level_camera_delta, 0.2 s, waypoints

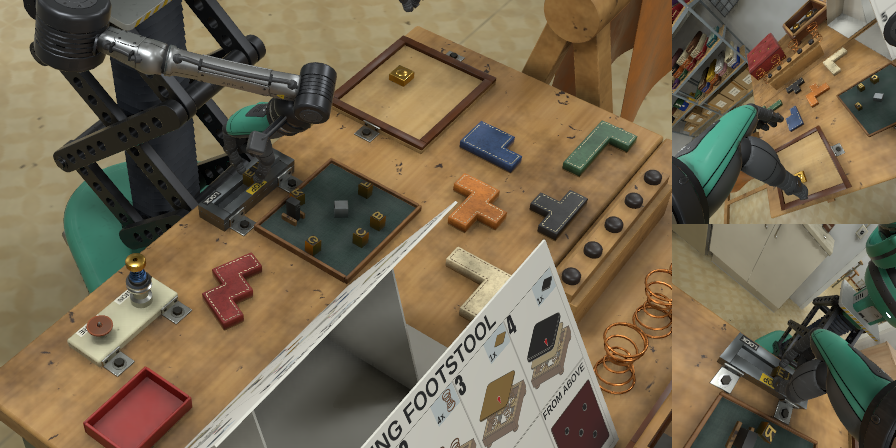R -105 1131 1204, -1 100 2, -81 -2 58, 7, tips 15 32 124, 15 63 125, 7 45 63, -10 43 56, -22 42 51. L 77 935 1390, 0 100 0, -83 0 56, 96, tips 15 12 123, 21 -106 124, 4 -106 125, -13 -107 122, -28 -104 102. Camera 1175, 1 72 70, 100 -2 0

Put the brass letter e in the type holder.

R499493501500500500506t500493500i500505500m500500502r500499501l500499501 L500500500
